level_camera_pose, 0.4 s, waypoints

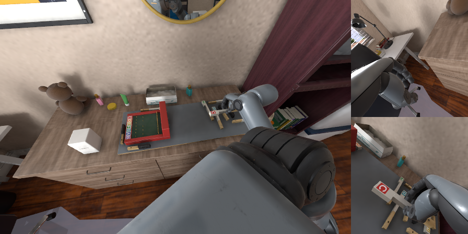R 265 484 416, -1 100 2, -18 -2 98, 8, tips 17 35 123, 25 60 124, 6 59 124, -14 43 56. L -625 474 -64, 0 100 2, 89 1 -46, 23, tips 17 -27 124, 25 -67 125, 6 -67 125, -14 -68 121. Base. Head -38 52. Camera 649, -2 79 61, 100 2 0
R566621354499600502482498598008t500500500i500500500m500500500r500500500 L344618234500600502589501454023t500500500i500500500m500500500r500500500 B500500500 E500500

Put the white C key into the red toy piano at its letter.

R530621358499600502482498598000t502521492i499489496m500490496
